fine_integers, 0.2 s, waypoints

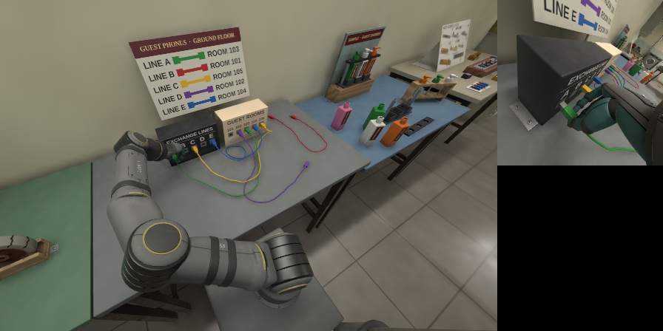R 559 126 72, 28 7 -96, 23 -97 0, 7, tips 13 26 105, 18 50 105, 1 43 107. Base. Camera 7 121 579, 57 -33 -75, -49 -87 0
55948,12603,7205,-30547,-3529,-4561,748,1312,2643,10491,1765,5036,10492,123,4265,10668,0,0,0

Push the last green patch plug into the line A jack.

55468,12649,7185,-30536,-3557,-4601,0,1489,4676,9756,1720,4013,10104,388,3303,10164,7,0,0
